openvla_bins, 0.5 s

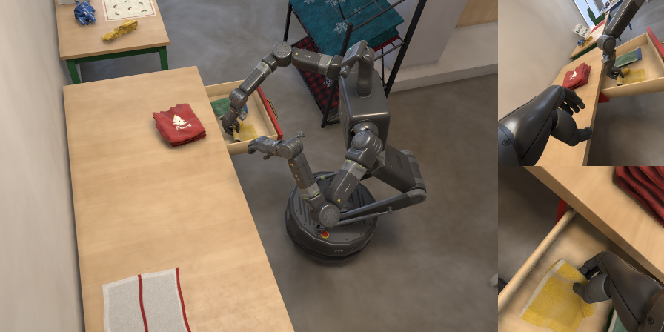R -67 -174 2280, 37 48 80, -89 43 15, 3, tips 18 39 124, 22 58 125, 4 57 125, -12 52 122, -27 54 109. L 49 -55 1898, -24 47 85, 72 68 -17, 39, tips 15 -19 124, 21 -74 126, 4 -74 126, -13 -74 122, -28 -77 110. Base. Camera 2383, 6 -62 -78

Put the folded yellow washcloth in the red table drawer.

120 133 131 131 114 106 0 128 128 128 128 128 128 128 128 128 128 128 128 128 128 128 128 128 128 128 128 128 105 128 128 128 128 128 128 128 128 128 128 128 128 128 128 128 128 128 128
